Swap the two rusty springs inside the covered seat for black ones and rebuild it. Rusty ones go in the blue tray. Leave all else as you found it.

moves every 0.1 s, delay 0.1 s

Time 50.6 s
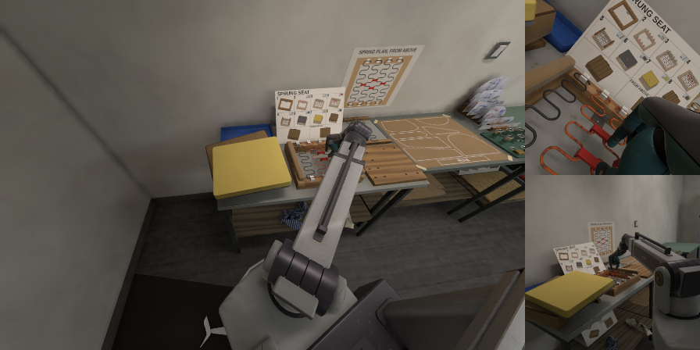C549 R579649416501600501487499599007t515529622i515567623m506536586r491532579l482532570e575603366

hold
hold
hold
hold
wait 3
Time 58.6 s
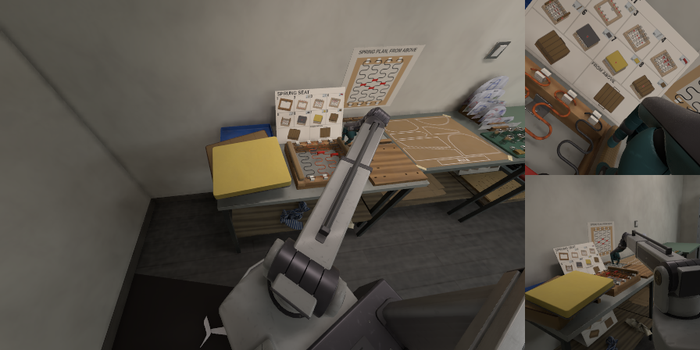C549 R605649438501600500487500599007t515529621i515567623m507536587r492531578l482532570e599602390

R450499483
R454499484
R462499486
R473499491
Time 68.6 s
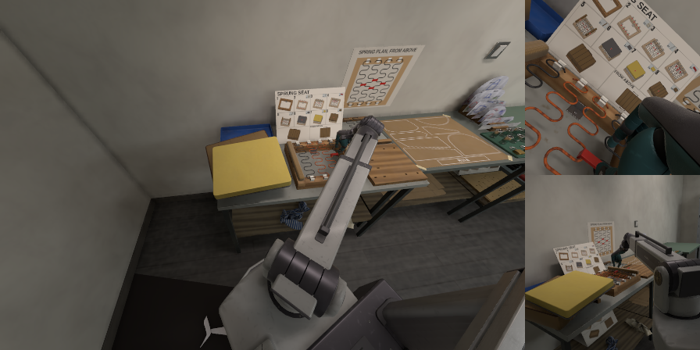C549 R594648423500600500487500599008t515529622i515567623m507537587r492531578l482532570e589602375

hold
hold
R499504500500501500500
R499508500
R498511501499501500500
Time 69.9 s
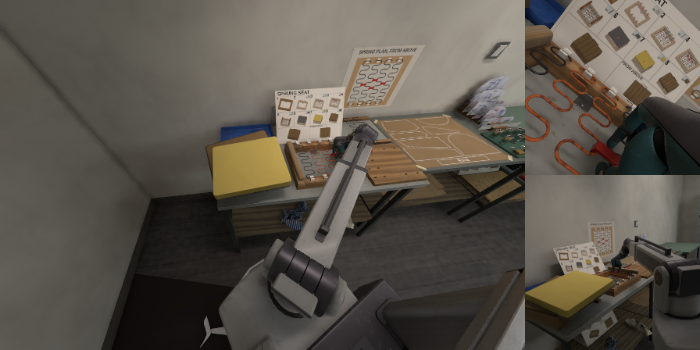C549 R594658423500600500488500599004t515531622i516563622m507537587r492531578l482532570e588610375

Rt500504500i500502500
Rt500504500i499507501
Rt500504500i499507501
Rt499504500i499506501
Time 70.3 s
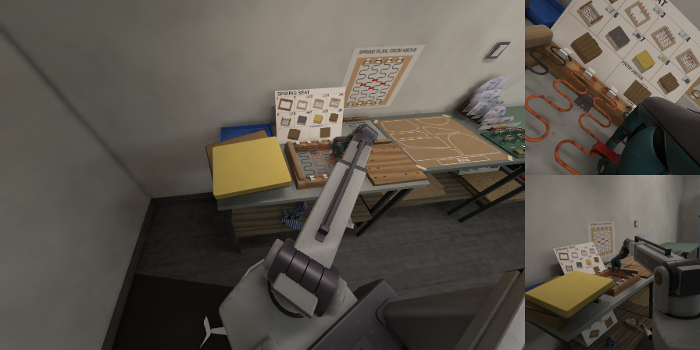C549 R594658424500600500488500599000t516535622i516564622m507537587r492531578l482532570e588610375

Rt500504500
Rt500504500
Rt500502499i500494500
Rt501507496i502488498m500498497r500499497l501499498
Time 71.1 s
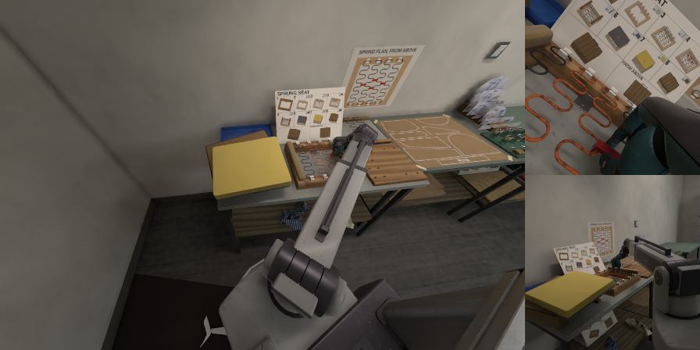C549 R594658424500600500488500599000t516540621i517562622m507535584r492530574l483531566e588610375

R499492500m500498496r500499496l501499496
R503486502m500498496r500499496l501499496
R508482505i501484495m500499496r500499496l500499496
R519481510m500499496r500499496
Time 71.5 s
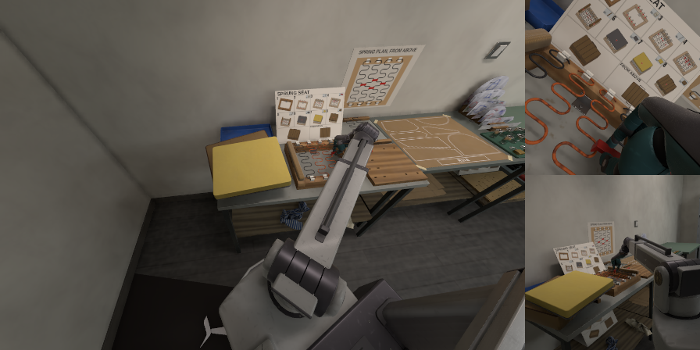C549 R594655424500600500488500599000t516541621i517562622m506534581r492529571l484531561e588607375

R532484517500499500500m500499496r500499496l500500498
R542490522m500499496r500500496l500501498
R547495524m500499496
R548499525m501499496
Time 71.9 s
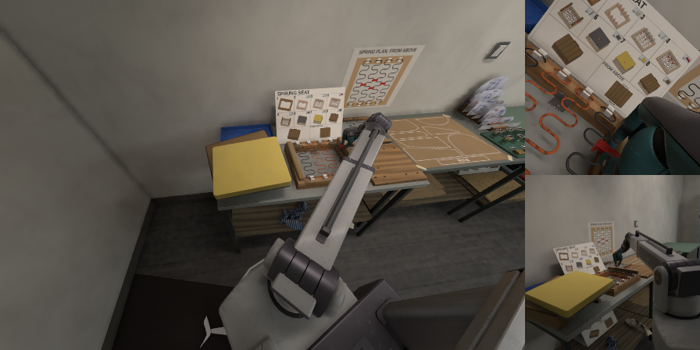C549 R609648431500600499487501599000t516541621i516562622m506533577r492528566l483531557e605601385

R549501525m501499496r500501498
R546505524m500499496r500501498
R542510522501500499500
R538516520m500500497
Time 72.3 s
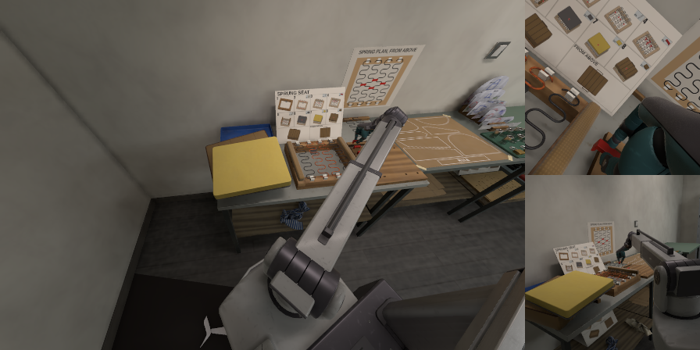C549 R629650441499600499487501599000t516541621i516563622m507532572r492529564l483531557e624603396

R535520518
R534523518
R532521517
R525521513
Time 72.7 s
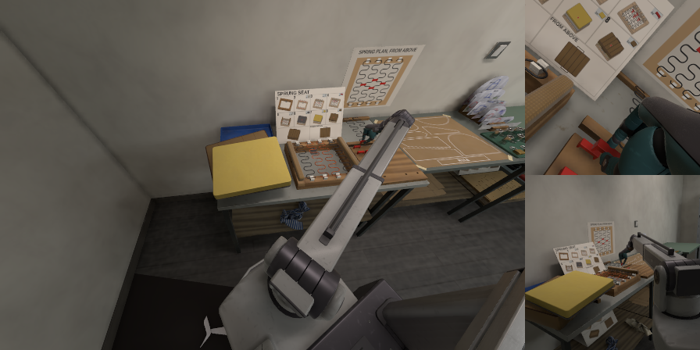C549 R643657448500600500487500599000t516541621i516563622m507533570r492529564l483531556e635608402

R514521508
R505518503
R500512501
R498506500t500508497i501492498
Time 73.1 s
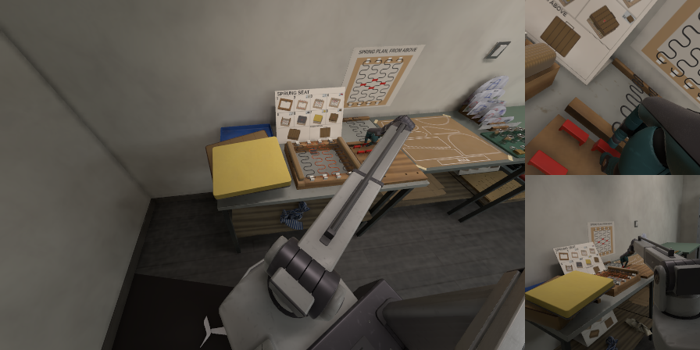C549 R650666452500600500487500599000t516541621i516563622m507533570r492529564l483531556e642616405

R498503500t500501500i500501500r500500499
Rt500499500r500500499
Rr499500500
Rt500499500i501500500r499500500
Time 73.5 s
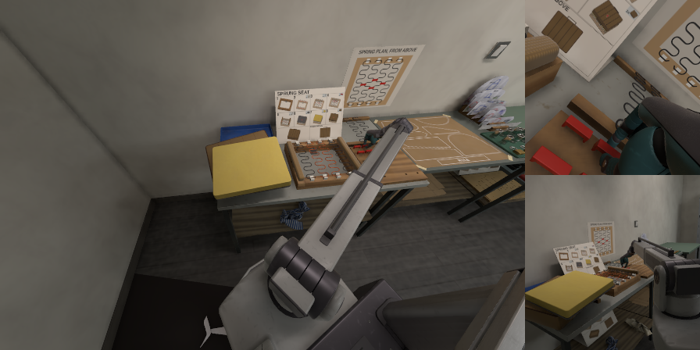C549 R650668452500600500487500599000t515540621i515565622m507533570r492529564l483531557e641618405

Rt500499500i500501500r500501500
Rt501496499i500504500r501500500
hold
Rt500495500m500500503r500500503l500500502
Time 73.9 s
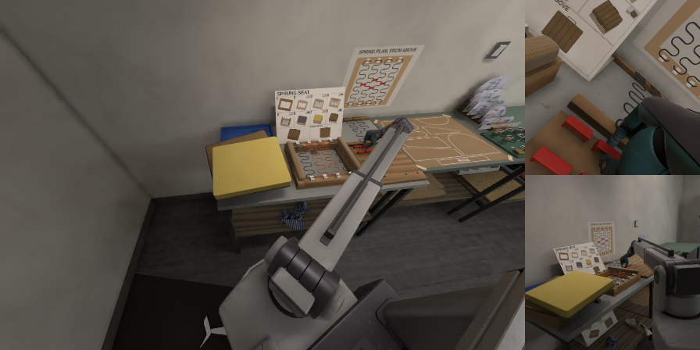C549 R650668452500600500487500599000t515538621i516566622m507533570r492529565l483531557e641618405

R499497501t499492501i499503500m500502506r499499505l500500508
R499491501t499492501m499502508r499501509l499500505
R495484499499500500500t499490501i499506501m499500509l499501508
R488478496498500500500t500489501i500509501m499502509r499502505
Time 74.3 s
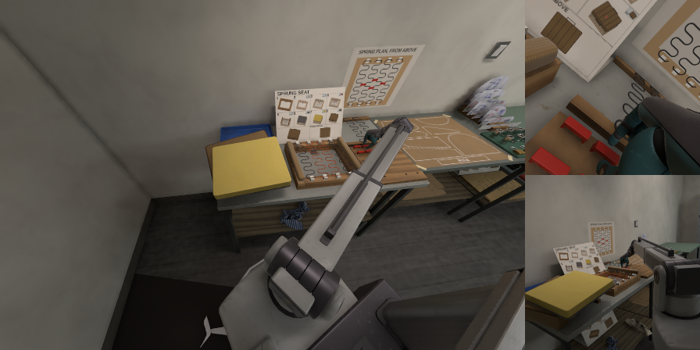C549 R650667452500600500487500599007t515530621i515570622m507534575r492529571l483531562e642617405

R478474493496500500500t500488500i500511500m500502507r499502504l500501506
R467472490494500499500t500488500i500511499l500501504
R459470487493500499500t500488500i500511499m500501503r500501502l500501503
R454471485493500499500t500488500i500511498r500500501
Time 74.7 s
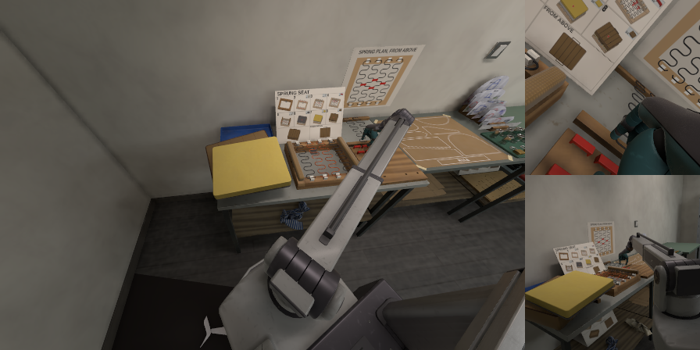C549 R642657449501600495487505599027t515517622i515582623m506536585r491531577l482532569e634607404

R453476484494500499500t500488500i500511498
R449485483496499500500t500490500i500509498
R447494482i500504499
R447498481499500500500
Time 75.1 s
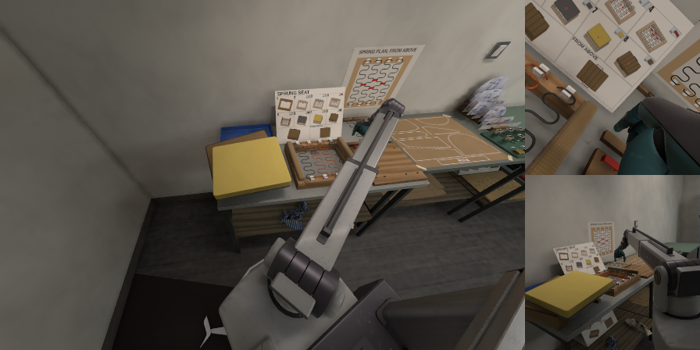C549 R623647442502599488487513598048t515502622i515596621m506536586r491531578l482533570e615597400

R448500482i500498500
R451502482
R453504484
R455505484499500501500
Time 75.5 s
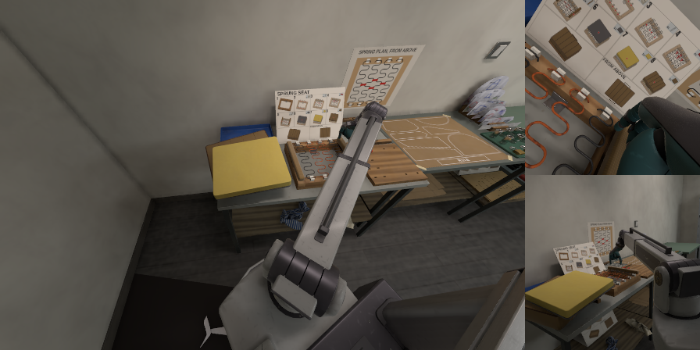C549 R602647434502599487487513598051t515500622i515595621m506536586r491531578l482533570e596597392

R456506485
R456507485
R458506485
R460506486
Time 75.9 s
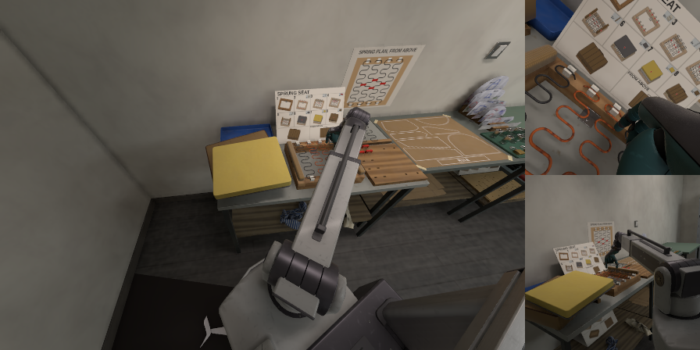C549 R581650426502599487487514598051t515500622i515595621m506536586r491531578l482533570e575600382

R467505489
R478503493
R488501497
hold
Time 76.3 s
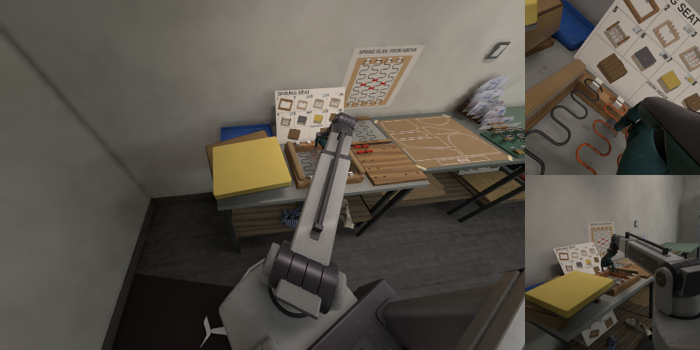C549 R570651421502599487487514598051t515500622i515595621m506536586r491531578l482533570e567602378

R498500500
hold
R499500501
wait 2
R499501501
hold
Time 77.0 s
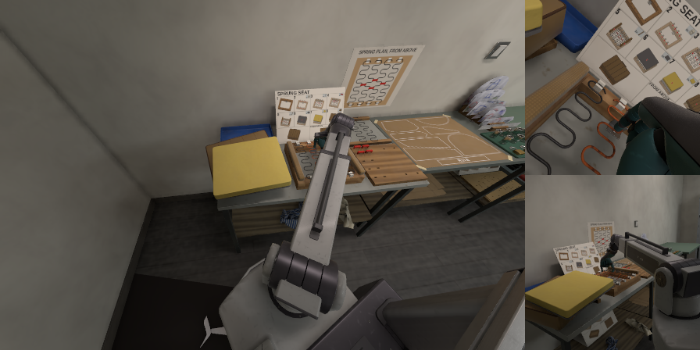C549 R569651421502599486487514598051t515500622i515595621m506536586r491531578l482533570e567602378

hold
R500500501
hold
hold
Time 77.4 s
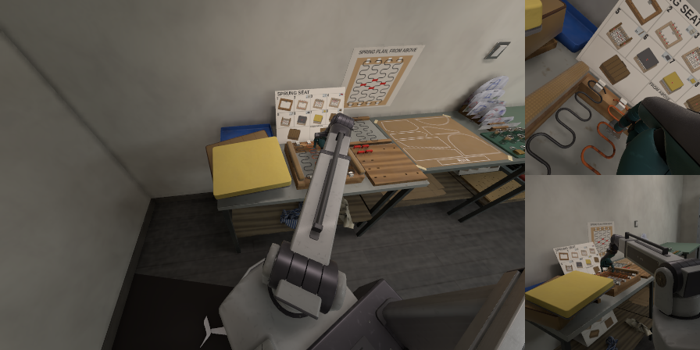C549 R569652421502599486487514598051t515500622i515595621m506536586r491531578l482533570e567602379

hold
R499505501
R499510500
R499513500
R500515500
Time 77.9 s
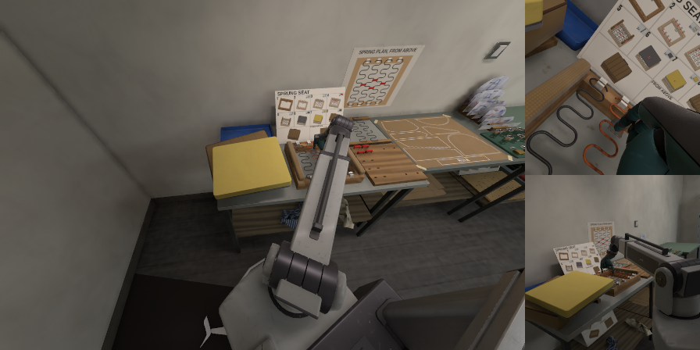C549 R569655421501599486487514598051t515500622i515595621m506536586r491531578l482533570e567605378

R500516501
R499515501
R499511500
R499509500t500502500i500507499
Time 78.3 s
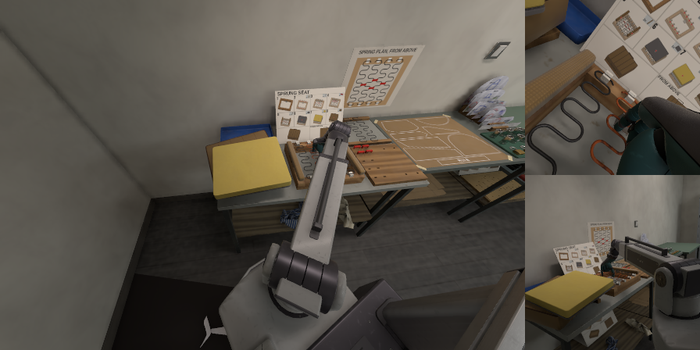C549 R569661421501599486487514598051t515500622i515595621m506536586r491531578l482533570e567609378

R499506501t500505500i500504500
hold
Rt500502500i500498501
Rt500499500i500496501
Ri500496501
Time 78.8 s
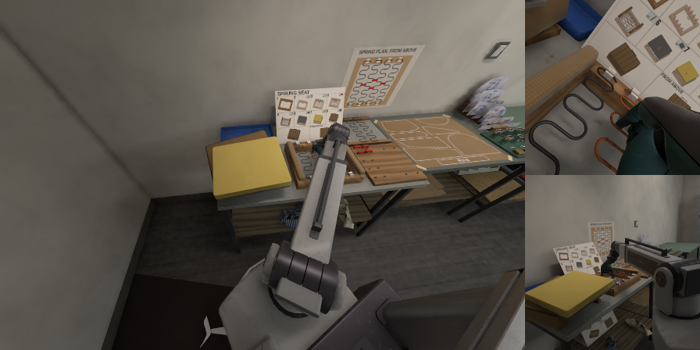C549 R569663421502599486487514598050t515502622i515598620m506536586r491531578l482533570e567611378

Ri500496501
hold
Ri500497501
Ri500496501
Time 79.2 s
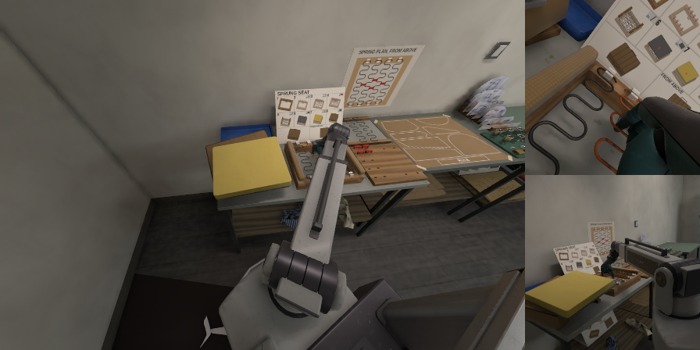C549 R569663421502599486487514598049t515501622i515594621m506536586r491531578l482533570e567611378

Ri500495501
Rt500503500i500498500
Rt500508501i500495501m500499498r500499497l501499499
Rt500509501i500494501m500498496r500499496l501499496
Rm500498496r500499496l502499496
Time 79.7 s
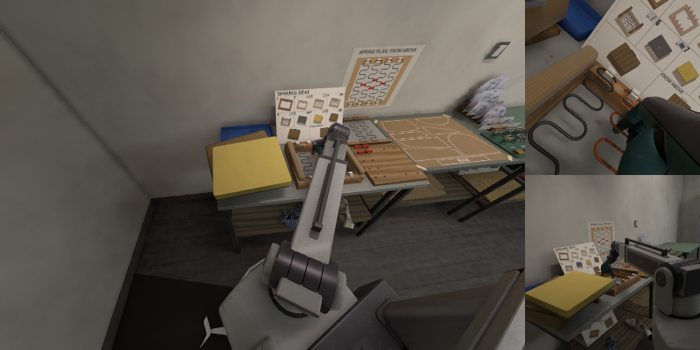C549 R569663421502599486487514598047t515502622i515591622m506536586r491531578l482532570e567611378

Rt500508500i500493501m500498496r500499496l502499496
R500497500m500498496r500499496l501499496
R499492500m500499496r500499496l501499496
R498487501m501499496r500499496
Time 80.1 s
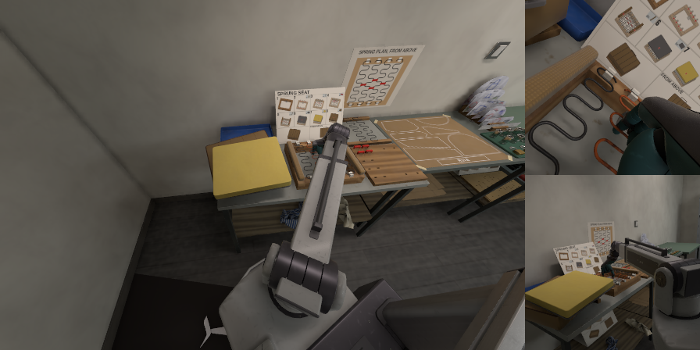C549 R569662421502599486487514598045t515502622i515590622m506533581r491530574l483531564e567611378

R496482502m501499496r500499496l501500498
R493473502
R490464503t501508500m500500497r500499496l500501499
R485460504500498500500
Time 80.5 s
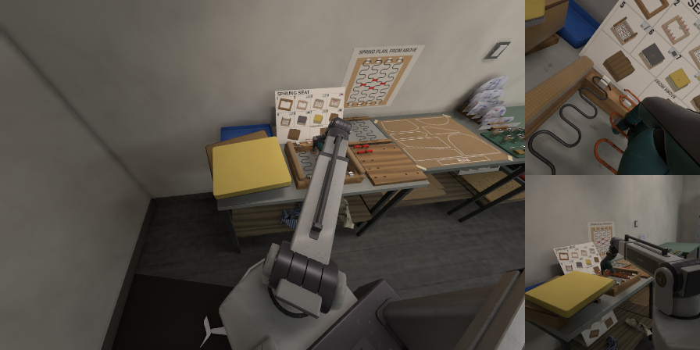C549 R567652422502599486487514598044t515502622i515590622m507532576r492529570l484530560e565601379

R479462506500495499500
R467469509500489498500m500501498r500500497
R456477512501483498500
R449483514502479498500
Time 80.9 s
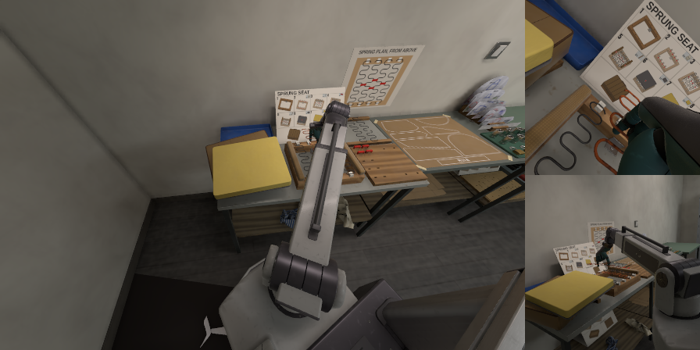C549 R557638424505599487477514596045t515502622i515590622m507533573r492528568l483531559e556590382

R447487514502478498500
R447489515502477498500
R447489515502477498500
R447489515502477498500
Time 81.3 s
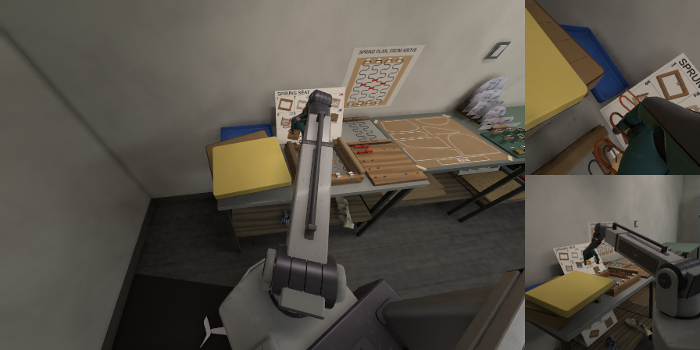C549 R535632430512599493448513584045t515502622i515590622m507533573r492528567l483531559e542585390

R447490514502478498500
R447491515502477498500
R449491518502477498500
R452495523503478498500
